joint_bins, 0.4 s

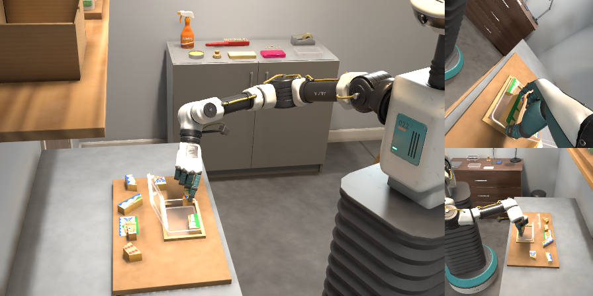R joints 0 71 96 101 -66 -72, 416 -459 100, 19 -7 -98, 38 93 1, 49, tips 16 3 125, 16 91 125, 6 44 66, -10 42 59, -22 40 54. Torso joints 395. Base. Camera 1057 676 952, -49 -73 -48, -84 54 4

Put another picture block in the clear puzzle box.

138 113 123 121 109 114 91 128 128 128 128 128 128 128 128 128 128 128 128 128 128 128 128 128 128 128
